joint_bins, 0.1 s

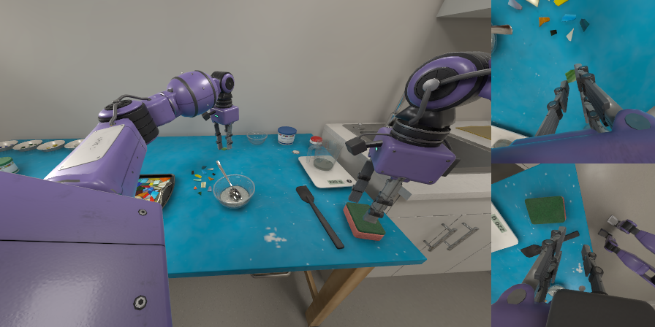R joints 155 50 -112 99 -58 71 -39, 560 19 156, 0 0 -100, -96 -29 0, 40. L joints 83 88 -38 64 87 -99 -3, 617 557 99, 0 0 -100, 2 100 0, 19. Torso joints 347. Camera 192 60 439, 61 55 -57, 67 -74 0

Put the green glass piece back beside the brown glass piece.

128 128 128 128 128 128 128 80 122 132 129 122 130 130 113 30 128
